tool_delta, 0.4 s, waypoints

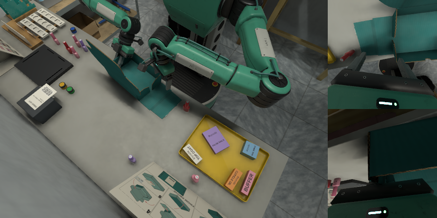R -245 724 623, -43 78 -45, 72 -1 -69, 16. L -11 638 472, -1 100 0, -50 0 87, 90. Base. Camera 752, -1 89 46, 100 1 0

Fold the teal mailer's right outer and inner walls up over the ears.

R501498510500496500499 L495484501500500429504 B500500500
